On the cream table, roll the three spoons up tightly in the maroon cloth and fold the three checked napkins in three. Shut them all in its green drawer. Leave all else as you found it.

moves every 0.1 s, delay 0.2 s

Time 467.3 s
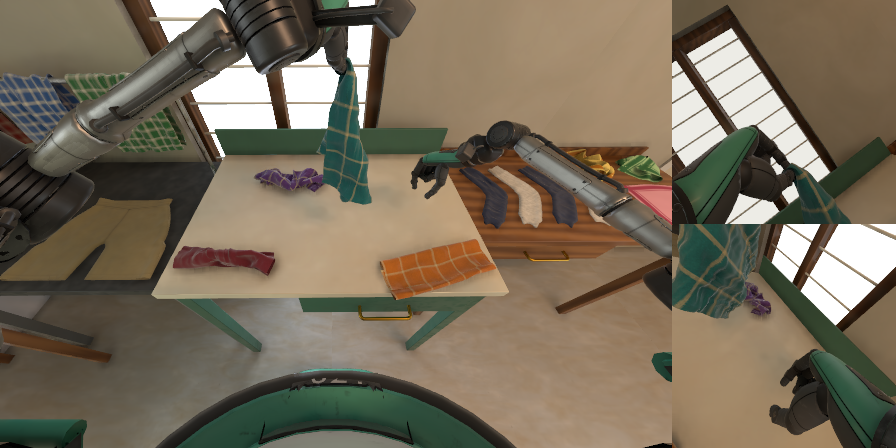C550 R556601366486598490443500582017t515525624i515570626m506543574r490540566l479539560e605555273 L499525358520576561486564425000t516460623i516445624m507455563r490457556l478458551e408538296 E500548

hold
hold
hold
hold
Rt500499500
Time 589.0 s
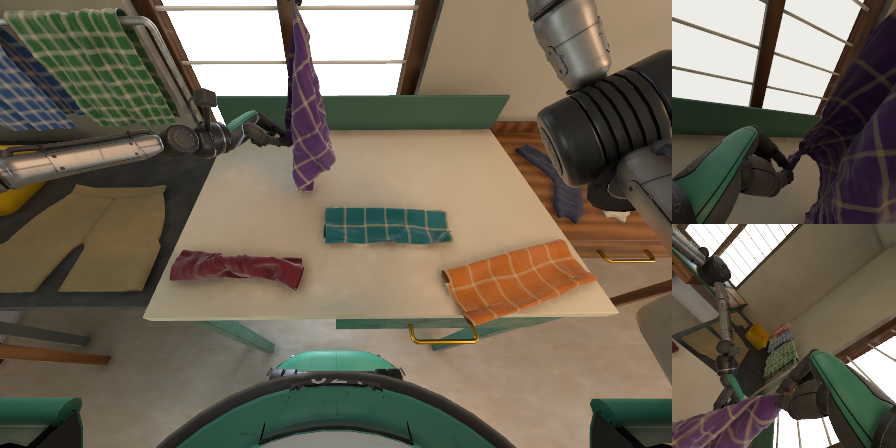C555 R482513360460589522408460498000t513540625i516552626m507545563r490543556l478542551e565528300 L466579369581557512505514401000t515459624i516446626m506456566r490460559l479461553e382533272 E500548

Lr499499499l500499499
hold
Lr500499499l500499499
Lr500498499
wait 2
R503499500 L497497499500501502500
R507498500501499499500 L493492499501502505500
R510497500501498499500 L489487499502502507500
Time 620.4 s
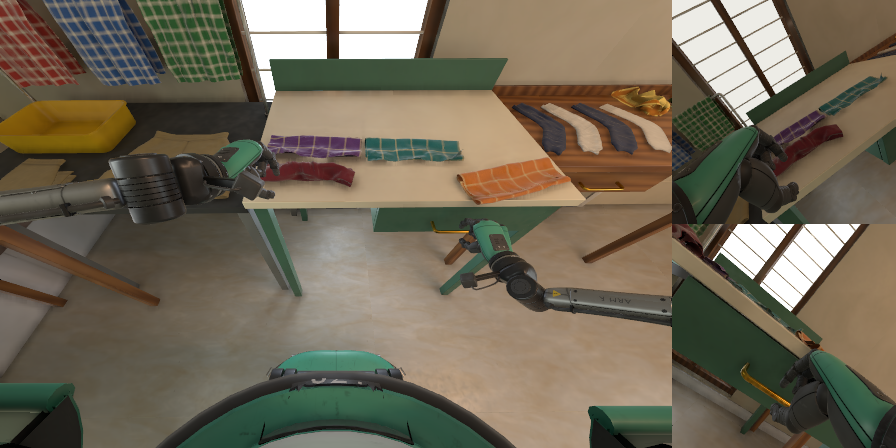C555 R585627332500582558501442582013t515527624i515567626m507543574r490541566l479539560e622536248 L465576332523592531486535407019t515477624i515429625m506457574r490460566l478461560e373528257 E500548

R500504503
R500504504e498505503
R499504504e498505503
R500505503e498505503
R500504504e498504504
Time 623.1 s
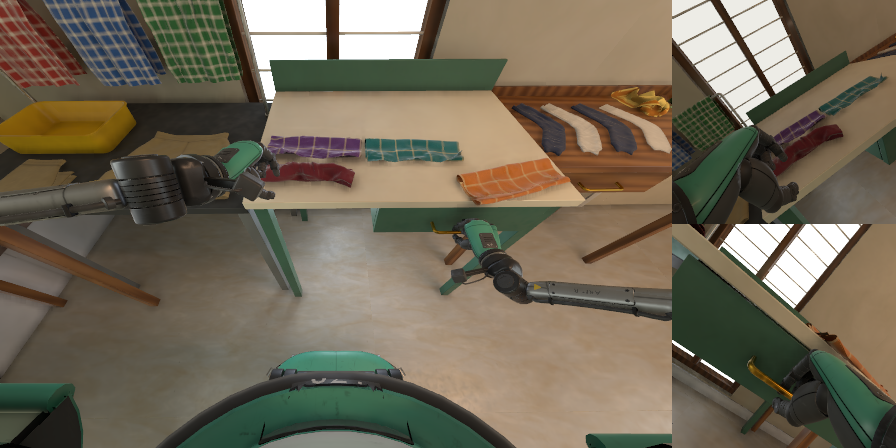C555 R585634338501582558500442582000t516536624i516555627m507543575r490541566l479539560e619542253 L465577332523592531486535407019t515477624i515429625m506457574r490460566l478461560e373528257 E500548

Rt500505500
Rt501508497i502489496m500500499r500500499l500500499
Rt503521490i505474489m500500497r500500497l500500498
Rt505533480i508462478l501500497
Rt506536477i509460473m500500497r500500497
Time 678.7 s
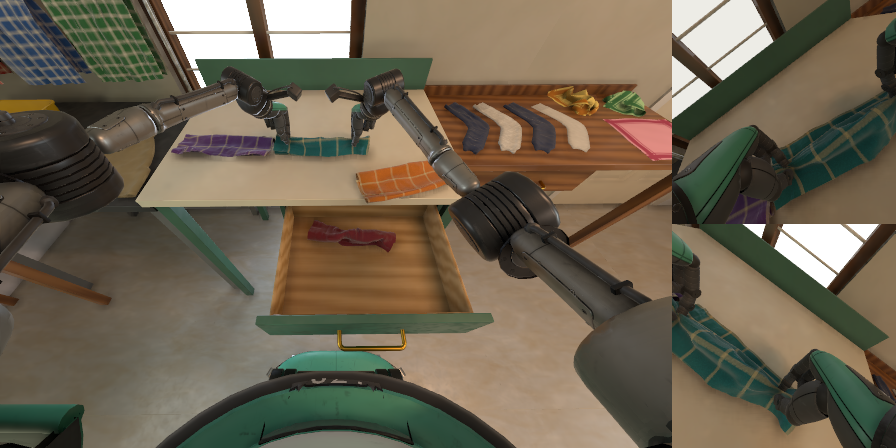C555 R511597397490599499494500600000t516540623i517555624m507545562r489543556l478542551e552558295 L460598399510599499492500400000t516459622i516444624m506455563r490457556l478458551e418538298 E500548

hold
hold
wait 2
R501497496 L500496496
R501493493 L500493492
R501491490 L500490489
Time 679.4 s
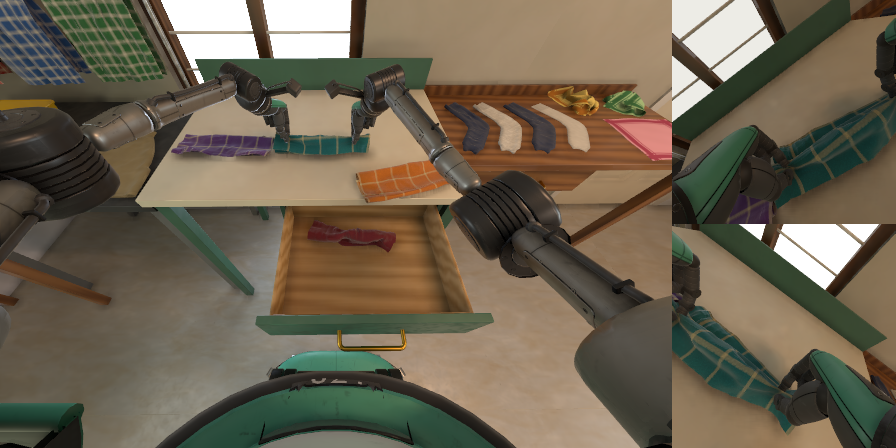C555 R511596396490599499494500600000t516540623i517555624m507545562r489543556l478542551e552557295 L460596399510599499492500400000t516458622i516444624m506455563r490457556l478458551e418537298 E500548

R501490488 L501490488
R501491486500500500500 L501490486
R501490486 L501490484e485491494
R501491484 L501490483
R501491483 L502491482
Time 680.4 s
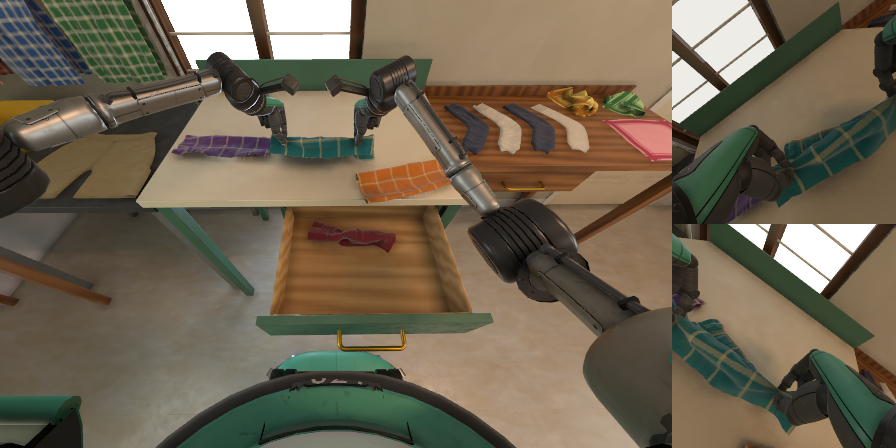C555 R512588383490599500494500600000t516540623i517555624m507545562r489543556l478542551e561566290 L460589385510599499492500400000t516458622i516444624m506455563r490457556l478458551e403532292 E500548

R501497489 L501498488
R500499493 L501499493
L500500497
L500500499499500500500
hold
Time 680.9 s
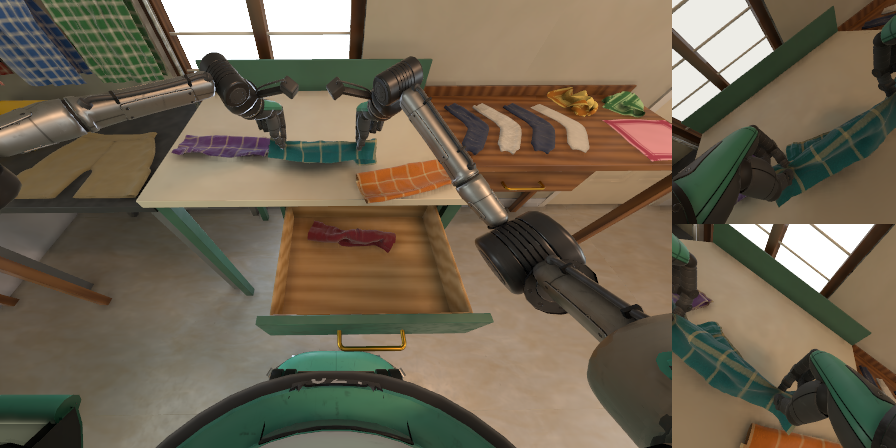C555 R513587377490599499494500600000t516540623i517555624m507545562r489543556l478542551e564569288 L461587378510599499492500400000t516458622i516444624m506455563r490457556l478458551e399531289 E500548

R500499500
L500499500
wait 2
R501495495 L500496495
R501491490 L501492490
R501489487 L501489486
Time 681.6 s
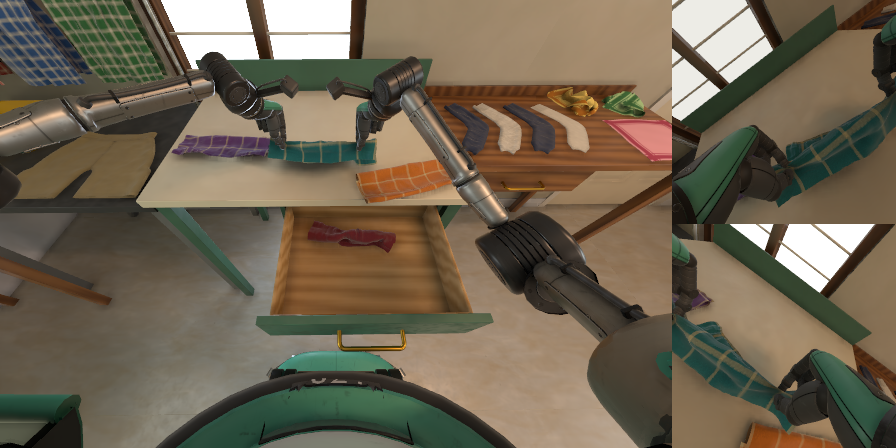C555 R513587377490599499494500600000t516540623i517555624m507545562r489543556l478542551e565569288 L461587378510599499492499400000t516458622i516444624m506455563r490457556l478458551e399531289 E500548

R501489486 L501488484e491492493
R502489484 L501488483e490492492
R502489482 L502489482e490493492
R503492480500500500500 L502493479500500500500
R502493479e512505493 L503494478
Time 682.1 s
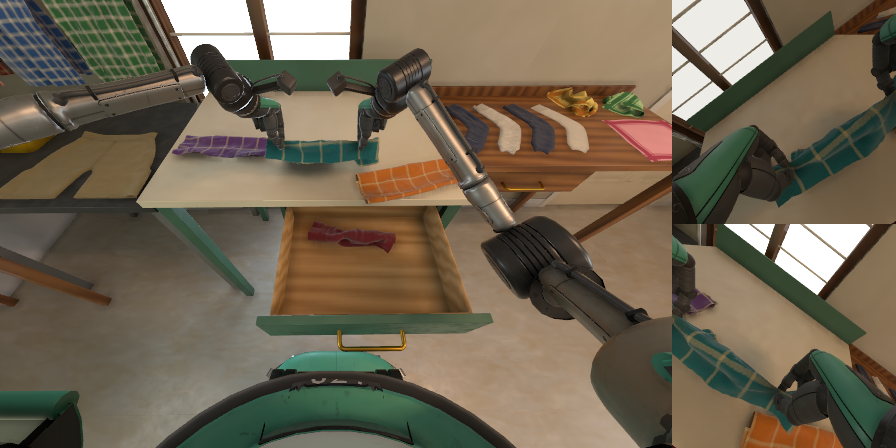C555 R513582372490599500494500600000t516540623i517555624m507545562r489543556l478542551e567570286 L462583373510599499492500400000t516458622i516444624m506455563r490457556l478458551e395528286 E500548

R503495476 L503495475
R503496473 L503496473
R504497471 L503497470
R503497470 L503498469
R505498469 L504498469
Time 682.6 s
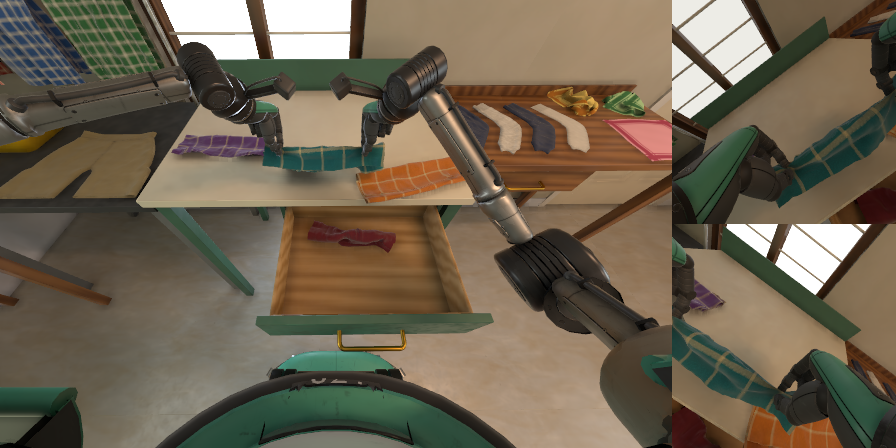C555 R514579361490599500494499600000t516540623i517555624m507545562r489543556l478542551e573573282 L463579361510599499492500400000t516458622i516444624m506455563r490457556l478458551e390527281 E500548

R506498470 L506498470
R508499472 L508499472e494496493
R509499475 L509500475
R513502478 L512502478
R516505481 L516505480
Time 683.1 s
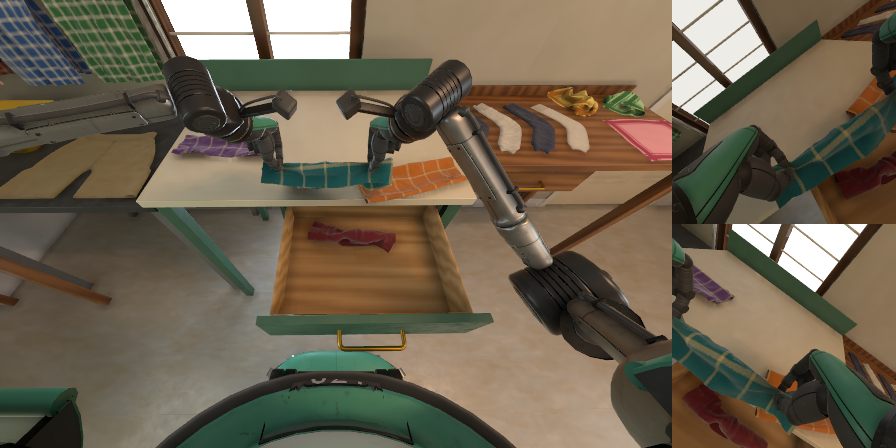C555 R517578346490599500494499600000t516540623i517555624m507545562r489543556l478542551e578577275 L465578346510599500492500400000t516458622i516444624m506455563r490457556l478458551e385527276 E500548

R520511483 L520510482
R522514484500500501500 L522514483
R522517486 L522517486
R520517489 L520517489
R517518494 L517517493
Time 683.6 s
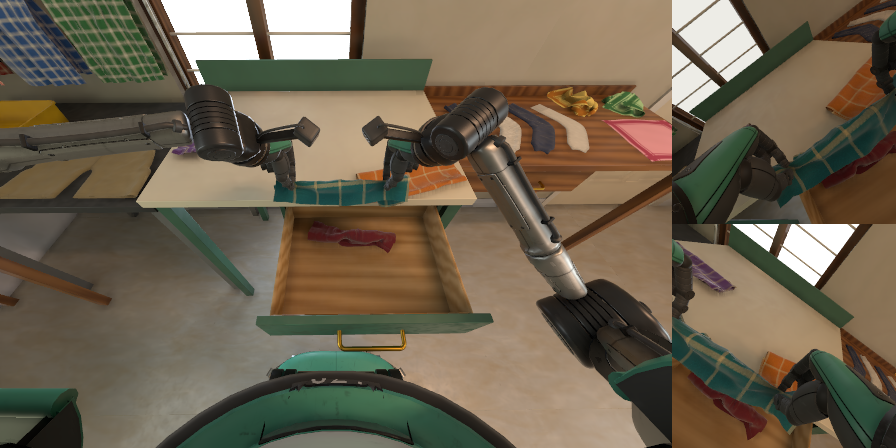C555 R524581335490599500494500600000t516540623i517555624m507545562r489543556l478542551e587580265 L473581336510599499492500400000t516458622i516444624m506455563r490457556l478458551e387528279 E500548

R515518497 L514518497
R513518498499500499500 L512518499e509505509
R511518499 L511518499
R509518500 L509517500
R508518500 L508518500
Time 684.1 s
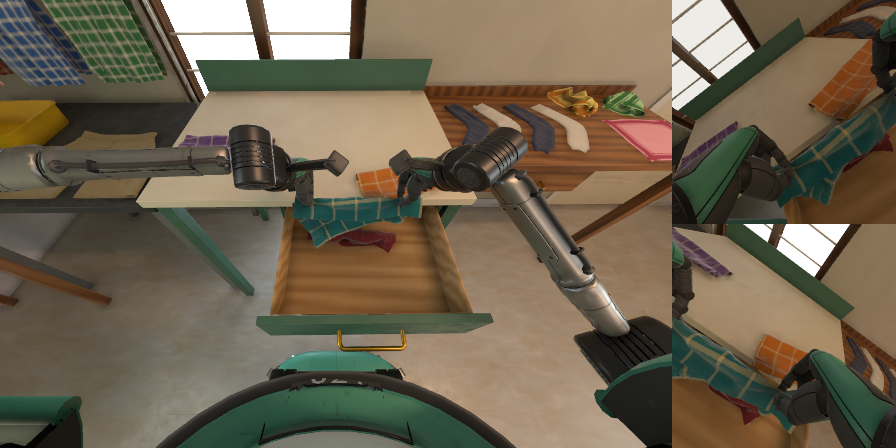C555 R533590331489599500494500600000t516540623i517555624m507545562r489543556l478542551e595581253 L482590332510599499492500400000t516458622i516444624m506455563r490457556l478458551e393532284 E500548

R507517501 L506517500
R506515501 L505515501
R504509501 L503509501
hold
hold
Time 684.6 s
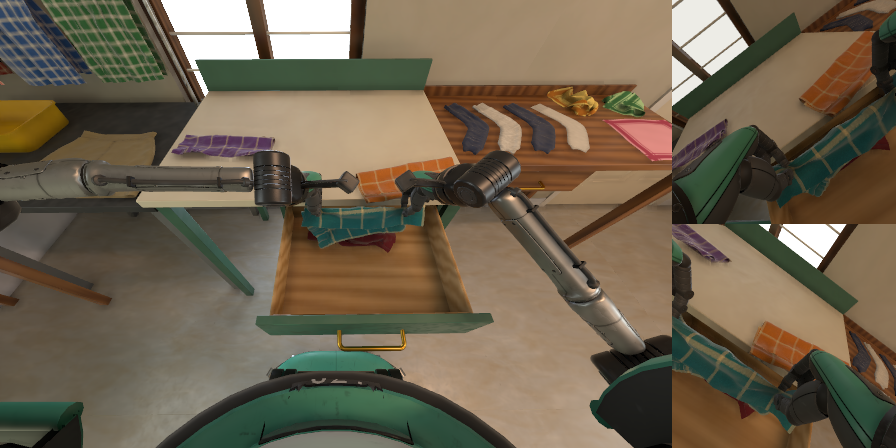C555 R538598331490599499494500600000t516540623i517555624m507545562r489543556l478542551e597581248 L486599332510599499492500400000t516458622i516444624m506455563r490457556l478458551e397536287 E500548

hold
hold
hold
hold
hold
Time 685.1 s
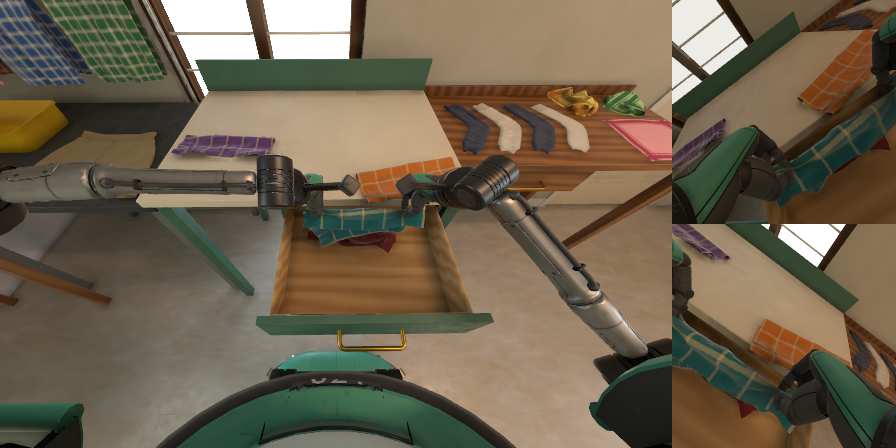C555 R538600331490599499494500600000t516540623i517555624m507545562r489543556l478542551e598582247 L486601332510599499492500400000t516458622i516444624m506455563r490457556l478458551e397537287 E500548

hold
hold
hold
hold
hold
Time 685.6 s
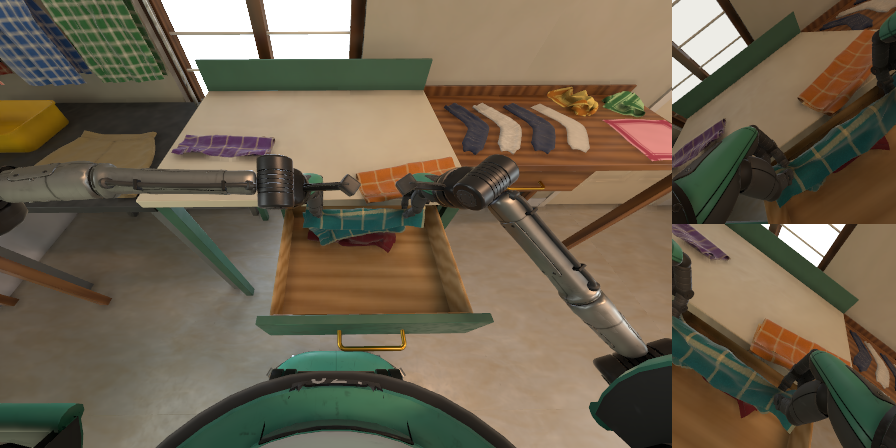C555 R538600331490599499494500600000t516540623i517555624m507545562r489543556l478542551e598582247 L486601332510599499492500400000t516458622i516444624m506455563r490457556l478458551e397537287 E500548

hold
hold
hold
hold
hold
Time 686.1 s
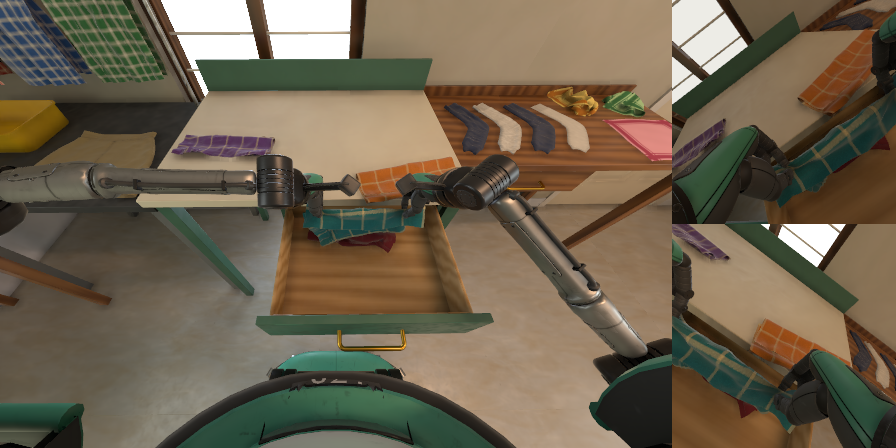C555 R538600331490599499494500600000t516540623i517555624m507545562r489543556l478542551e598582247 L486601332510599499492500400000t516458622i516444624m506455563r490457556l478458551e397537287 E500548

hold
R500503501502500500500 L500500501502500500500
R500507501504500500500 L501500502504500500500
R500510501505500501500 L501501503505500499500
R500511501505500501500 L502501502505500499500
R500512502506500500500 L501502502505500499500
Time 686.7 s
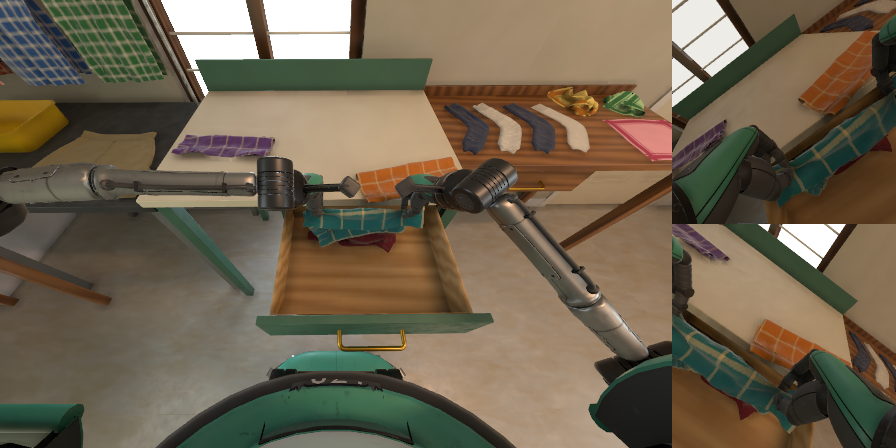C555 R538601332490599501494499600000t516540623i517555624m507545562r489543556l478542551e598582245 L486601332510599501492502400000t516458622i516444624m506455563r490457556l478458551e397537287 E500548

R500512502506500500500 L502502502505500500500
R500513501506500500500 L502503502505500500500
R500514501506500501500 L502503502506500500500
R500515500506500501500e502500488 L502504502506500499500
R500516500505500500500 L502505502506500499500
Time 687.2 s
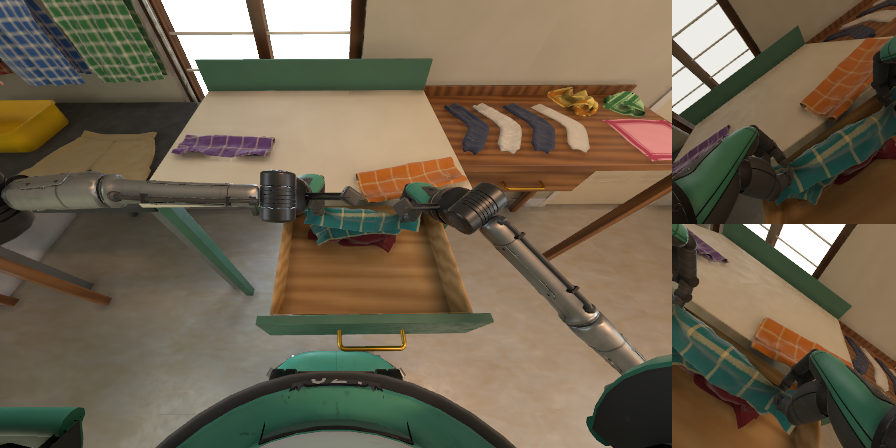C555 R538607333489599511494488599000t516540623i517555624m507545562r489543556l478542551e598583239 L487602334511599510492511401000t516458622i516444624m506455563r490457556l478458551e398539287 E500548

R500517500505500500500 L502506501506500499500e502503501
R500517500506500500500 L501507501505500500500
R500517499506500500500 L502506500505500500500
R500518499505500500500 L502507499505500500500
R500519499505501501500 L502508498505500499500
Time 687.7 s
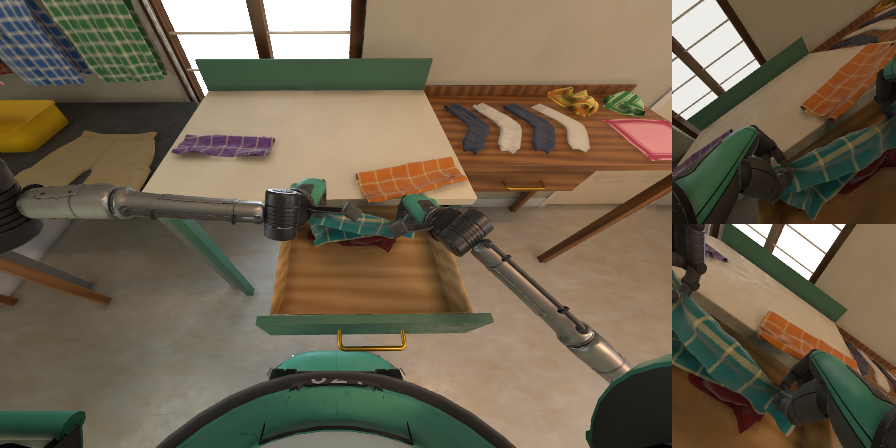C555 R538615334488597519494480598000t516540623i517555624m507545562r489543556l478542551e598584233 L488604335512597520492521402000t516458622i516444624m506455563r490457556l478458551e398541287 E500548

R500519498505500501500 L502510498504500499500
R500517496503500500500 L502510497503500500500
R500513494 L502509495502500500500
R500510491 L501508490
R500508486 L501507485499500500500
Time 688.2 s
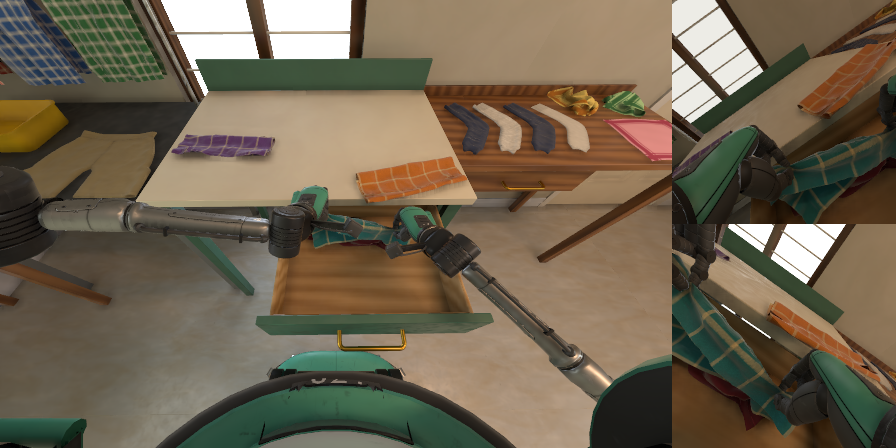C555 R538625333488595528494471595000t516540623i517555624m507545562r489543556l478542551e596586227 L489609335513595527492529404000t516458622i516444624m506455563r490457556l478458551e400545287 E500548

R500506483499500500500 L500506481
R500505481498500500500 L499506478498500500500e499503498
R500504483498500500500 L498506478498500500500
R500504485498500500500 L498506481498500500500
R500504488498500499500 L499508483498500500500
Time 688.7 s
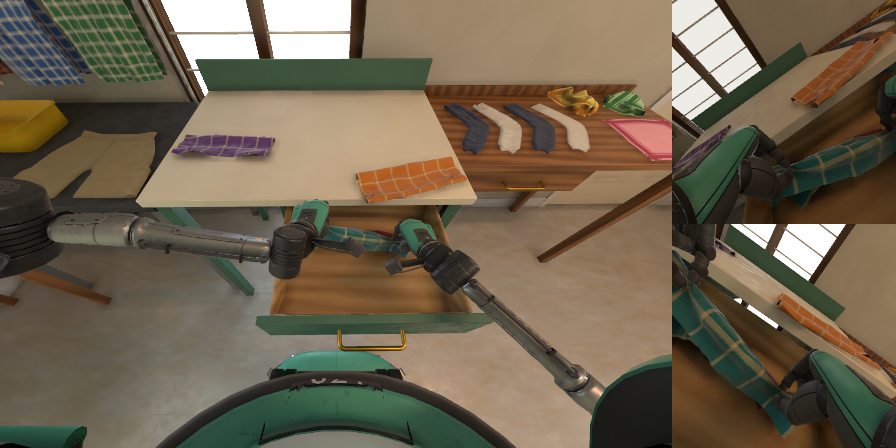C555 R538629326488595527494472596000t516540623i517555624m507545562r489543556l478542551e596585221 L490613327513596527492528404000t516458622i516444624m506455563r490457556l478458551e399548286 E500548

R500504490498500499500 L499509484498499500500
R500504491498499500500 L499509485498499500500
R501503492498498500500 L498509487498499501500
R500502493498498500500 L498510488498499501500
R500502494498498500500 L499510489498498500500e503504500
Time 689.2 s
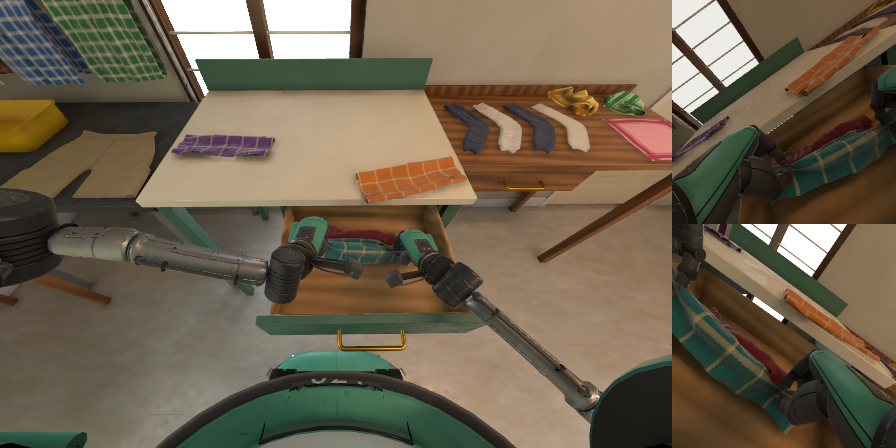C555 R538631320488596524494475597000t516540623i517555624m507545562r489543556l478542551e597584217 L489616318513596524493525403000t516458622i516444624m506455563r490457556l478458551e399551284 E500548

R500503494498498500500 L499510489498498500500
R500502495498498500500 L499510490498498500500
R500502496498498500500 L499511490498498500500
R500501497498498500500 L499510492498497500500
R500501498498498500500 L499509492498498500500
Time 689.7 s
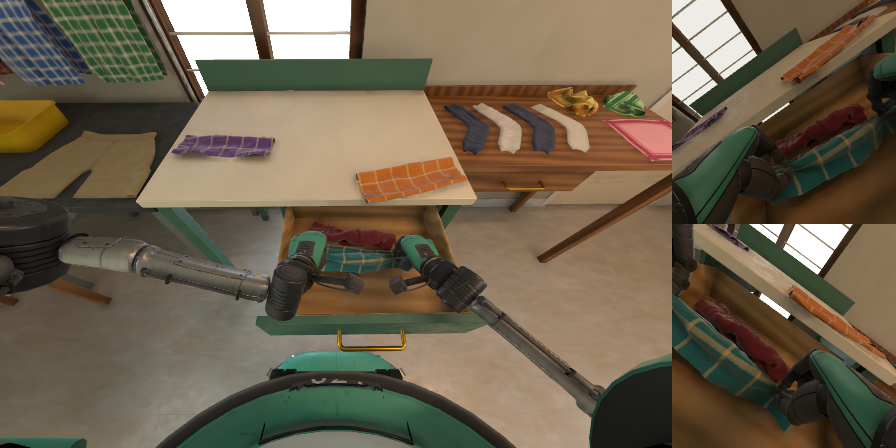C555 R538632317487597521491478597000t516540623i517555624m507545562r489543556l478542551e599582217 L488621313512597521495522402000t516458622i516444624m506455563r490457556l478458551e400554284 E500548

R500500498498498500500 L499509493498498500500
R500500498498498500500 L499509493498498500500
R500500499499498499500 L499508494499498500500
hold
R500500500
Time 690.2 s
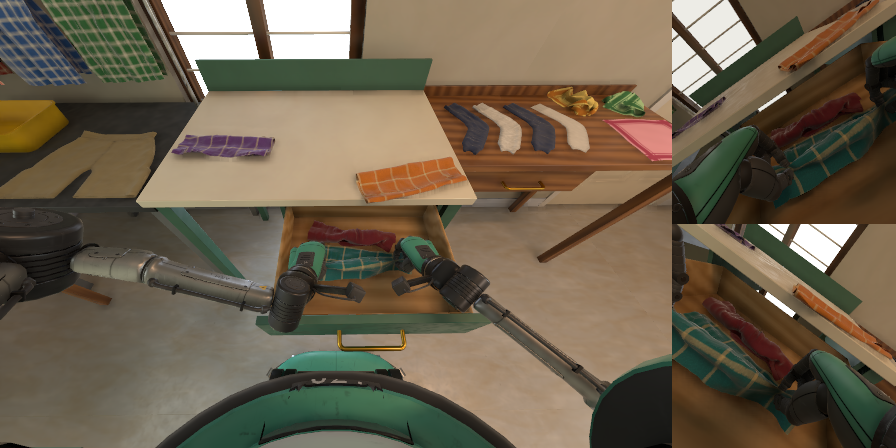C555 R538633315487598517487482597000t516540623i517555624m507545562r489543556l478542551e602580218 L488627308511598518500518402000t516458622i516444624m506455563r490457556l478458551e401558283 E500548

L500500500
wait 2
L500501502499500500500
R500500501499500500500 L500503505
R501501502498501500500 L499504508499501500500e501495503
R501501503498501500500 L499504510498501500500
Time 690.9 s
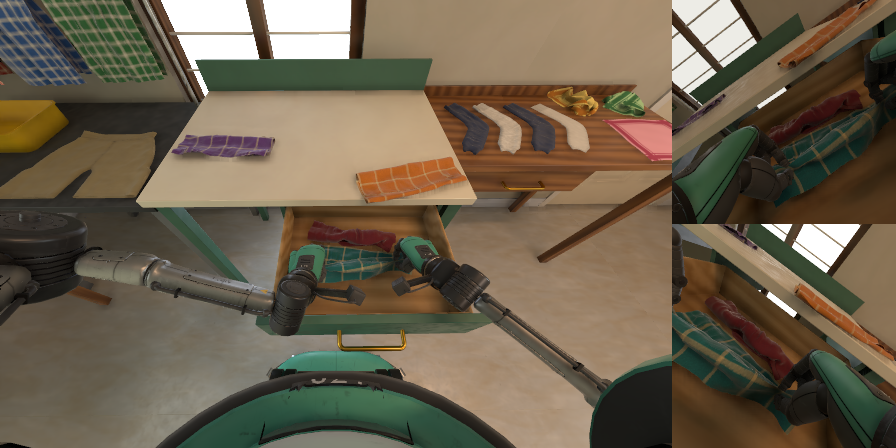C555 R538633315487598516486482597000t516540623i517555624m507545562r489543556l478542551e602580218 L487628307511598518500518402000t516458622i516444624m506455563r490457556l478458551e401559282 E500548

R501501503498501500500 L500504510498502500500
R501501503497501500500 L500506510497501500500
R501502504497502500500 L500507511497501500500
R501503504496502500500 L501507511497502500500
R501504505496502500500 L501508511496502500500
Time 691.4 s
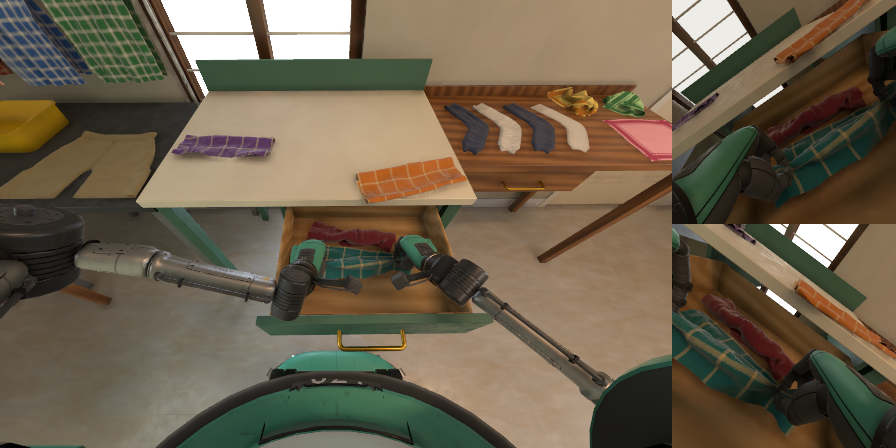C555 R538634316488598513487486598000t516540623i517555624m507545562r489543556l478542551e602581221 L487631312511598514499514401000t516458622i516444624m506455563r490457556l478458551e401557283 E500548

R501505505495502499500 L501509511495502501500
R501506505495502499500e498503512 L501509510495502501500
R501506505495502499500 L501508509495502500500
R502506504496502500500 L501508507496502500500
R501505503496502500500 L501508505496502500500
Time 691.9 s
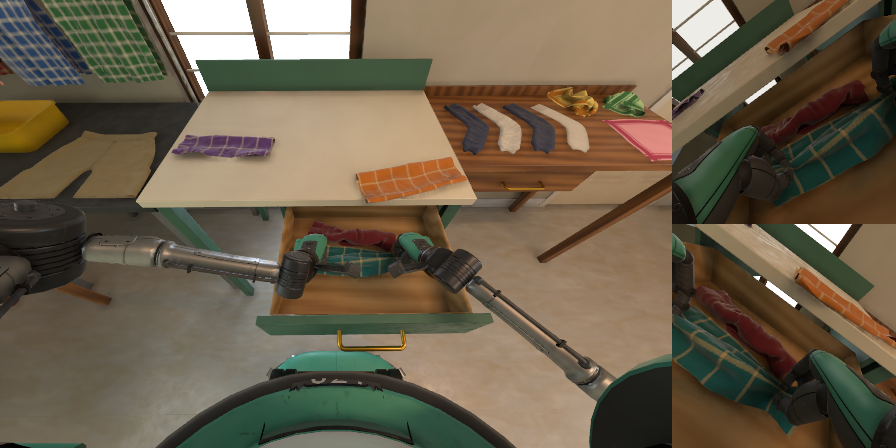C555 R539636318489599505491493599000t516540623i517555624m507545562r489543556l478542551e600583225 L488636317510599506495506400000t516458622i516444624m506455563r490457556l478458551e403556285 E500548

R501505502497501500500 L501508503497502500500
R501504502498501500500 L500507502498501500500
R500503501499501500500 L501504501
L500502500499500500500
L500500500
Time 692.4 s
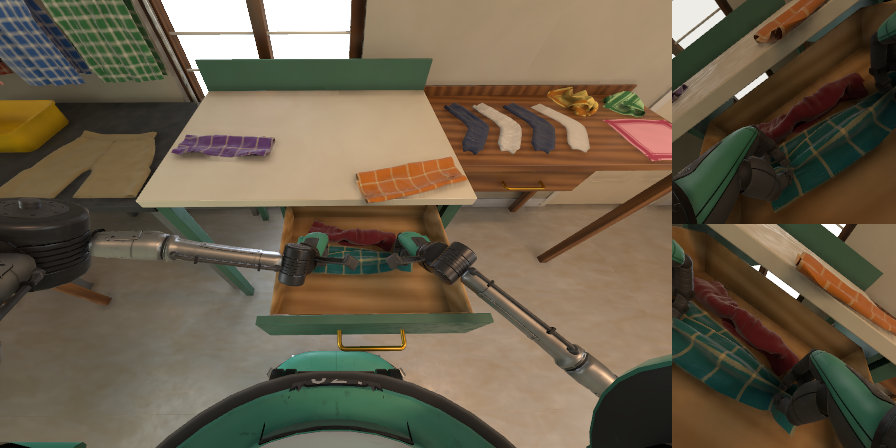C555 R540639320489599500493499600000t516540623i517555624m507545562r489543556l478542551e599584228 L488639320510599500492500400000t516458622i516444624m506455563r490457556l478458551e404556285 E500548

hold
hold
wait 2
L500501500
hold
hold
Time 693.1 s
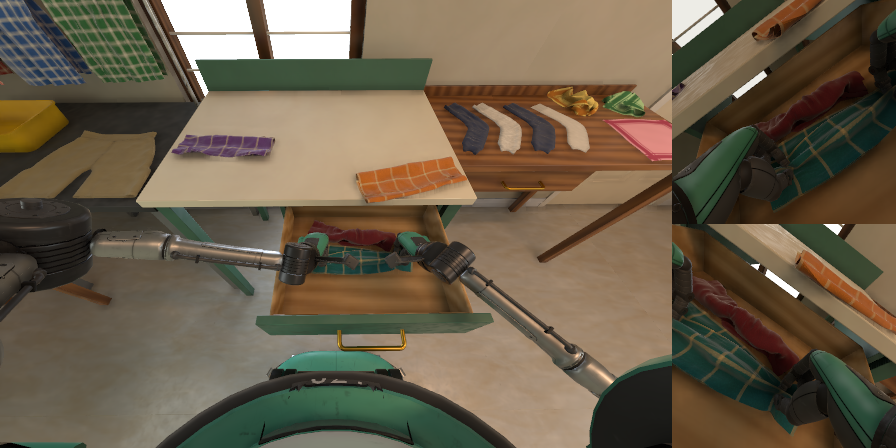C555 R540639320489599499494500600000t516540623i517555624m507545562r489543556l478542551e598584228 L488640320510599499492499400000t516458622i516444624m506455563r490457556l478458551e404557285 E500548

Rt500508497i501492497 L500502500
Rt500507498 L500502501
Rt500506498i501494498m500500501r500500501 L500501501t500494498i501508498m500500501r500500501
Rt500501500i500498500m500500503r501498503l500500502 L500501502t500499500i500503500m500502503r500501502l500501501
Rt499494501i499505501m500500506r500499505l501497505 Lt499508501i499496501m500503507r500501505l501501504
Rt499491501i499507501m500499506r500499505l501498504 L500501502t499509502i499493502m500501510r500502505l501502505
Rt499489501i499509501m500499505r500499504l500499503 L500501502t499512502i498490502
Ri499508501m500500503r500500502l500500502 Lt500511501i499490501r500500502
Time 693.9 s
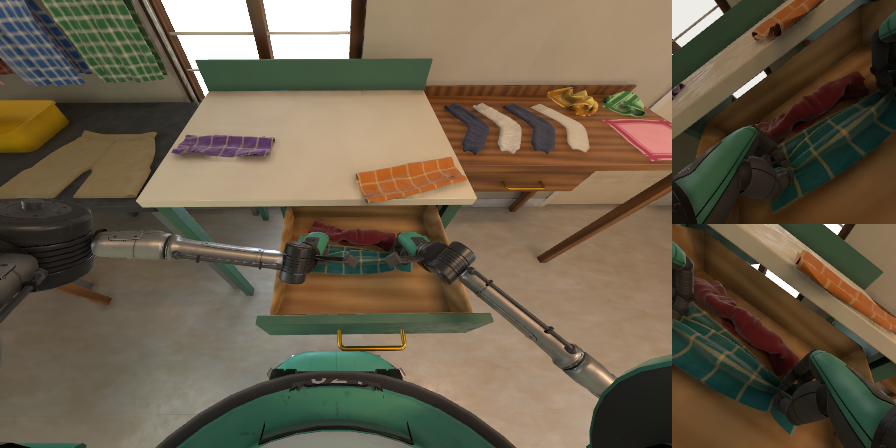C555 R540639320489599500494500600000t516539623i516556625m507545565r490541559l478541553e598584228 L488640320510599499492499400000t516460623i516445624m507457566r490458558l478459553e404557285 E500548

Rt500493501i499509501m500500502r500500502 L500502501t500511501i499489501r500500502l500500502
R500501500t500496500m499500502r500500502l500500502 L500502502t500509500i499490500
Rt500496500i499508500m499500502r500500502 Lt500509500i499490500r500500502l500500502
Ri499507500m500500502r500500502l500500502 L500502502t500508500i499492500r500500502
Rt500496500i499508500m500500502 Lt500508500i499492500l500500501
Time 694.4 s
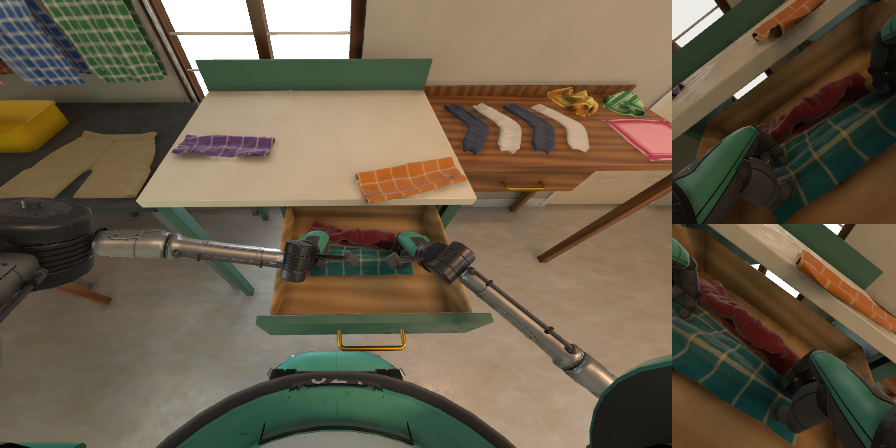C555 R540639320489599500494500600013t515527624i515567626m507544571r490541564l478539557e598584228 L489640321510599499492499400013t515474624i515434625m507457574r490459563l478460557e404557286 E500548

Rr500499501l501500501 L500501502r500501501
Rt501494500i500507500 Lt500506501i500493501r500501501l500501501
R500500501 L499501502t501496500i501501500
Rt500493500i500507500 L499502502t501496500i501501500
Rt500498500 L499502502i500503500l501500500
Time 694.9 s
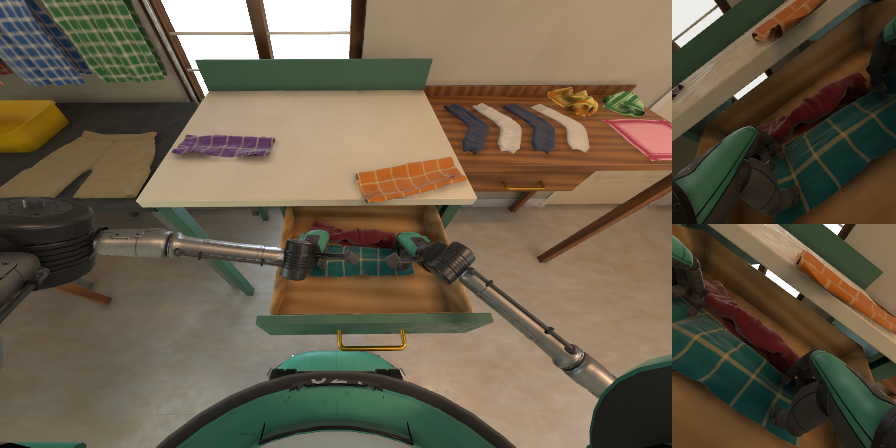C555 R540639320489599500494500600020t515523624i515573625m506544574r490540566l479539559e598584228 L489640322510599499492499400025t515482624i514426625m507457574r490459565l478460559e405557286 E500548

R500501500t500498500i500505500 L500501502t500498500i500501500
Ri500503500 L500500502t499500500i500499500
Rt500504500i501497500 Lt500503500i500497500
Rt500510499i501490500m500499498r500501498l500500498 L500501501i500496500
Rt501515498i502485499m500500497r500500497 Lt500503500
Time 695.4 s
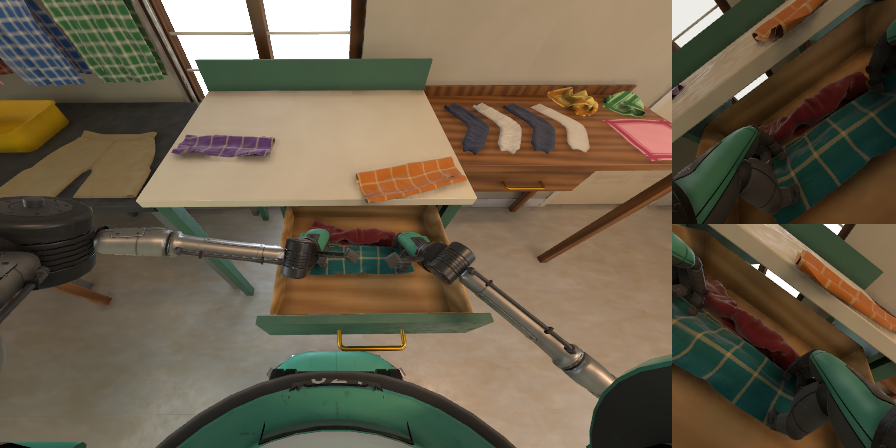C555 R540639320489599500494500600030t515517624i515580625m506544574r490540566l479539559e598584228 L489640323510599499492499400022t515479624i515428625m507457574r490460566l479461560e405556286 E500548

Rt501513498i501486498m500500497r500500497l501500497 Lt500503501i500497501
Rt500507499i500492499m500500497r500500497 Lt499503500
Rt499501500i499498500m500500497r500500497l501501498 Li499498501
Rt499499501i499501501m500500497r500500497l500500498
Rt500498501m500500497r500501498l500500498
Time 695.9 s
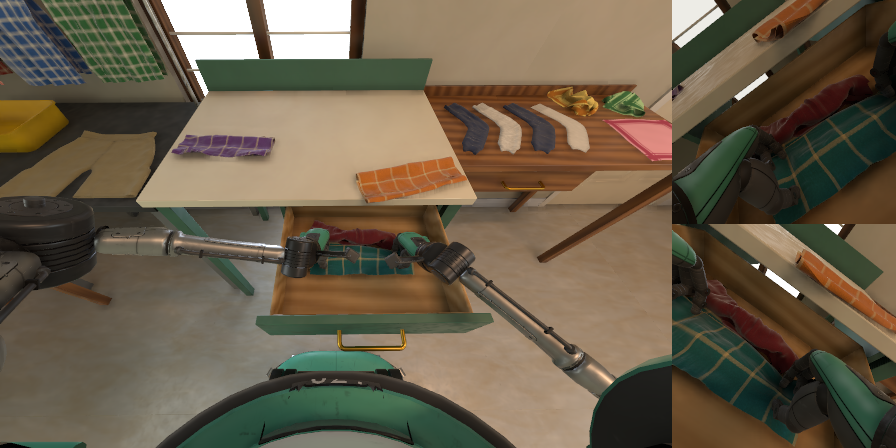C555 R540640320489599500494500600007t516533622i516565624m506544570r490540562l479539557e598584228 L489640323510599499492499400026t515482624i515424625m507457574r490460566l479461560e405556286 E500548

Ri500502501m500500499l500500499 L499502500t500499500
Rm500500501r500501501 Li500497500
Rm500500502l500500501
Ri499501500m500500503r500500502l500500502
Rr500500502 Li500499500
R500495500t499498501i499502501m500500502l500500502 L500496500t500499500
R500487500t500497501m500500502r500500502 L500488500500500500500i500501500
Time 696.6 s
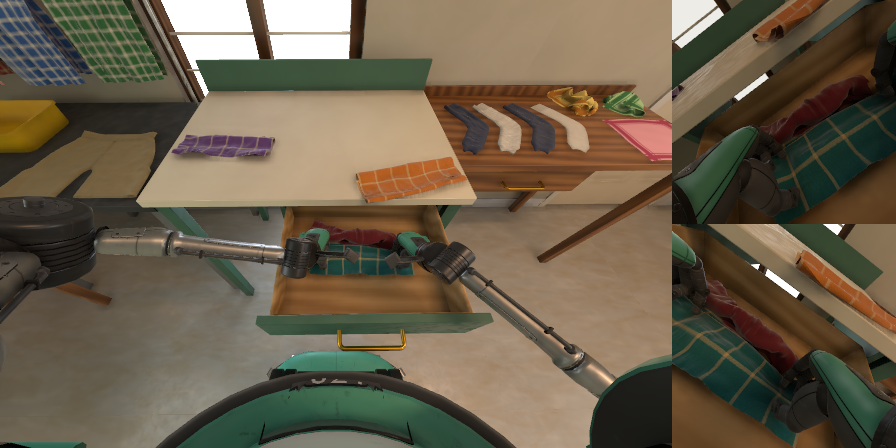C555 R540639320489599500494500600009t516531623i516566625m506544569r490541561l479540556e598584228 L489640323510599499492500400028t515483624i515424625m507457574r490460566l479461560e405556286 E500548

R500479500t500490501i500506501m500499503r500499503l500500502 L501481500t500496500i500505500
R501476500500500499500t500497500i500500499m500500502 L502477499501500500500t501491499i501510499m500500498r500500498l500500498
R501474501500499499500t500494500i500503500m500500502l500500502 L505474499t500499500i500501500m500500501r500500501l500500501e499489504
R503471502500498500500t500496500i500503500m500501502r500500501 L506471500501499500500r500500501l500500501e501488506
R505468504501498500500i500504500 L509469501501498500500l500500501e503489507
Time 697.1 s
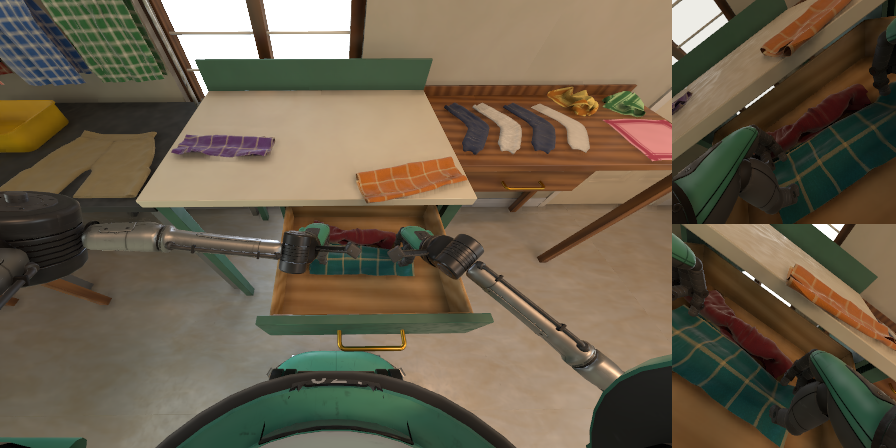C555 R540631320490599499494500600017t515524624i515570625m506543573r490540565l478540558e600583229 L489632323510599500492501400019t515477624i516430625m507457573r490460565l479461559e403554286 E500548

R507467504501497500500t500499500i500499500l501499501 L511467501502497500500t500501500e506490507
R509466505502497500500t500499500i500501500 L514465502502496500500e510490509
R512466507502496501500i499500500 L516465502502496500500e512491510
R513468508502496501500i500501500 L518468504502496500500i500501500e517492512
R515469510502495501500t500501500i500499500 L520469505502496500500t500499500e520492513
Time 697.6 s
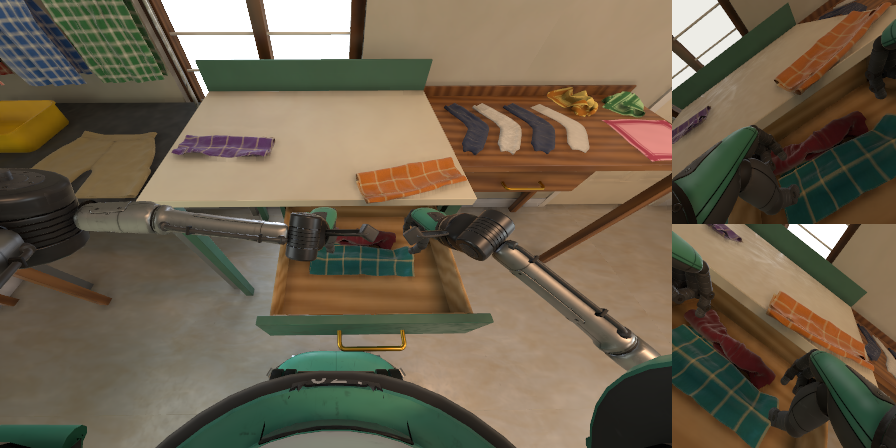C555 R543615322490599501489497599023t515521624i515573626m506544574r490540566l479539560e605577232 L495616323511599503497503400024t515480624i515426626m507457575r490460566l479461560e405549289 E500548

R517472511501495500500 L522472507501495500500t500497500i500504499m500500499r500500499e523493513
R521474514501495500500 L525475508500495500500t500500501i500501500r499500500e526494513
R525477517500495501500 L529476511499495500500t500498500i500503500e531494513
R530479521499494501500t500501500i500499500 L533478514499495499500t500501500i500499500e535495512
R531481525499494501500 L534481517499496499500t500499500i499500500e535495510
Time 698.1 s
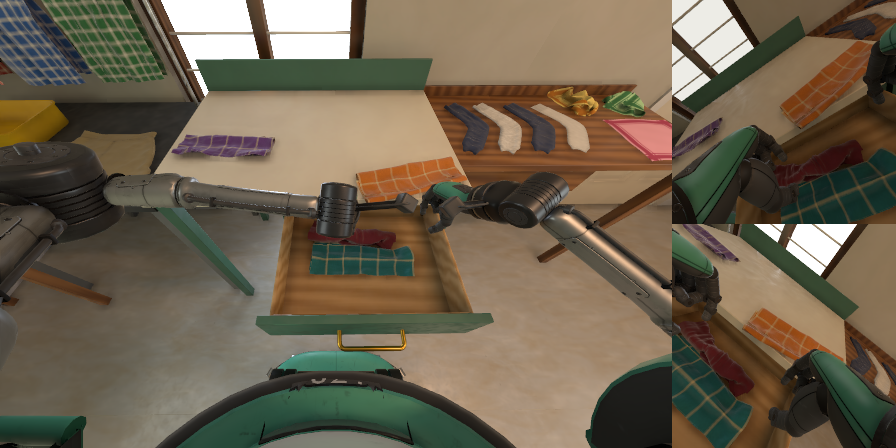C555 R552600327489599503481495598022t515521624i515573626m506544574r490540566l479539560e613568235 L506601327510599506505505400021t515479625i515428625m507457574r490460566l479461560e415545296 E500548

R530484528499495501500 L532485519500496499500m500500501e534495508
R524490529499496501500 L526490520500496499500
R517495529499496500500 L520495520500496499500i500501500
R512499530499496499500 L515499521499497499500
R510501530499497499500 L513500521499498499500
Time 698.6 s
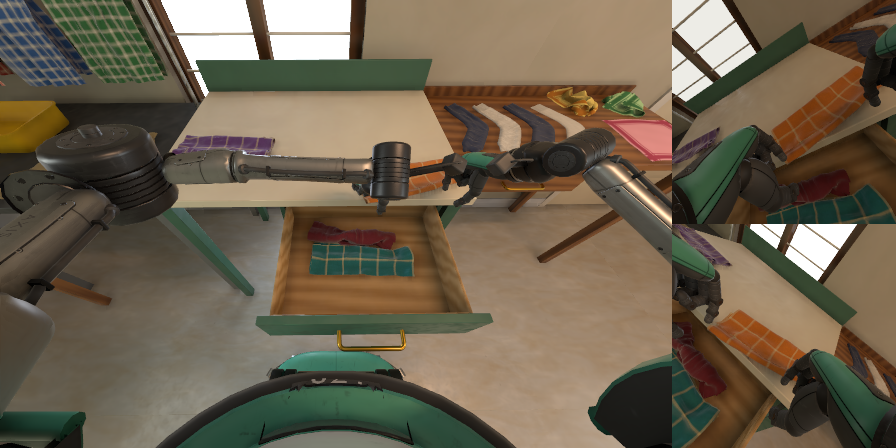C555 R566593341487599500472497596021t515522624i515572626m506544574r490540566l479539560e615562242 L521594336511599505513504401021t515478625i514428625m507457574r490460566l479461560e432543300 E500548

R509502530499498500500 L511501521499498500500
R508502529499498500500 L511502520500498500500
R507503527499498499500 L509503519500498500500
R506504526499498499500 L507504518499499499500
R505505524500498499500 L505504517499499499500
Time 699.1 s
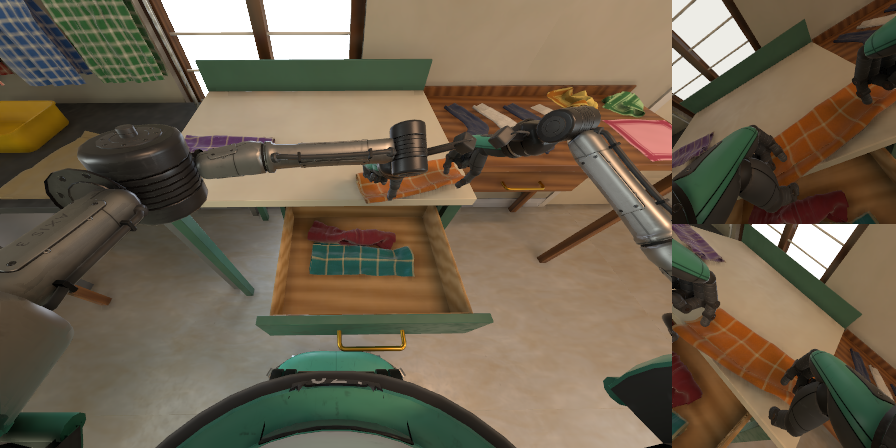C555 R571594356487599496467499594021t515522624i515572626m506544574r490540566l479539560e608565255 L528595346511599504517502401020t515478625i515429625m507457574r490460566l479461560e442543301 E500548

R504505523500499499500 L504505516e510498500
R503504515 L503503511
R501501507 L501501505500500500500
hold
hold
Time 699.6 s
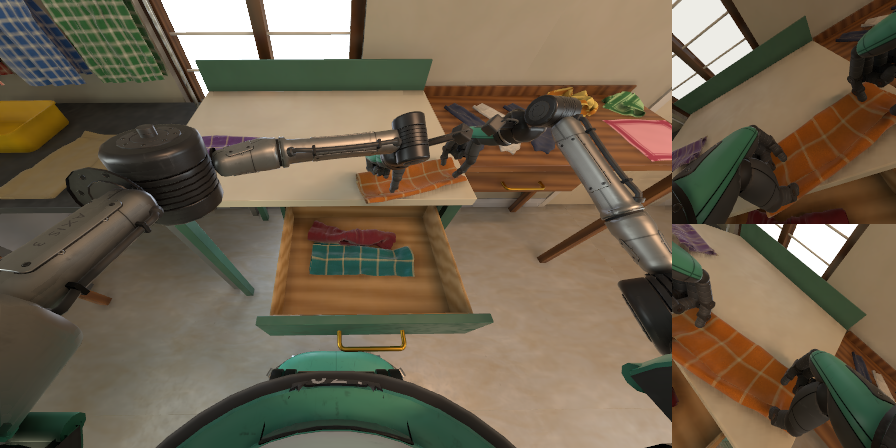C555 R573596366489599495465501594021t515522624i515572626m506544574r490540566l479539560e602566265 L530597354512599502518500402020t515478625i515429625m507457574r490460566l479461560e447543300 E500548

R501502500 L500502500
R502505501 L501505502500499500500
R502508502 L502508503
R501509502 L502509503
R501509502 L502509502
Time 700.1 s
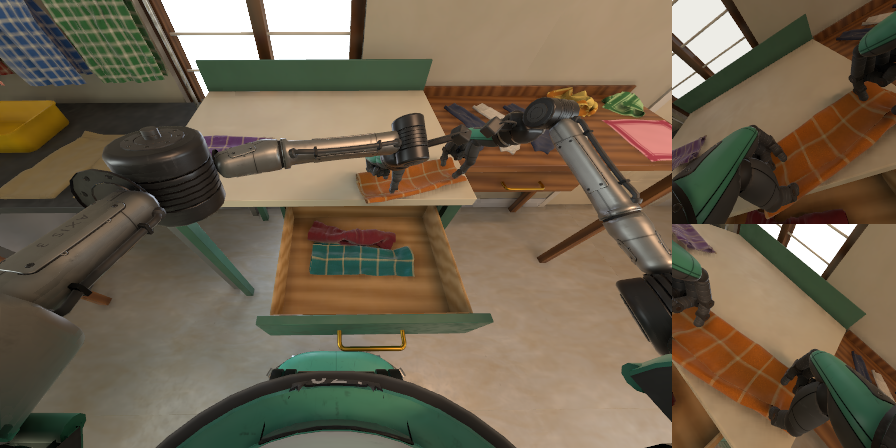C555 R574597367489599495465500594021t515522624i515572626m506544574r490540566l479539560e602566266 L530598354512599502519500402020t515478625i515429625m507457574r490460566l479461560e448543300 E500548

R501509502 L502508502501499500500
R501508502 L501507502
R501506502 L501507502
R501503501
hold
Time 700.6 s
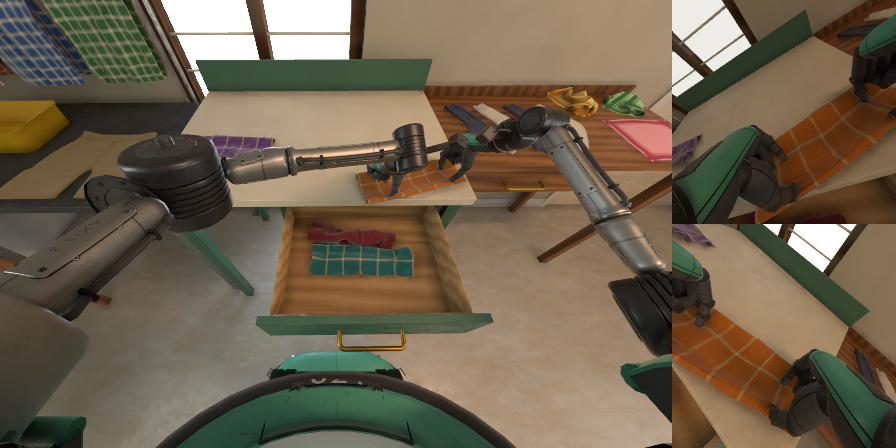C555 R574602368489599495465500594021t515522624i515572626m506544574r490540566l479539560e601567266 L531603356512599503520500402020t515478625i515429625m507457574r490460566l479461560e450545300 E500548

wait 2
R500500500 L500500500
R500502500 L500502500
R499502500 L500503500
R499503500 L500503500
L501503500
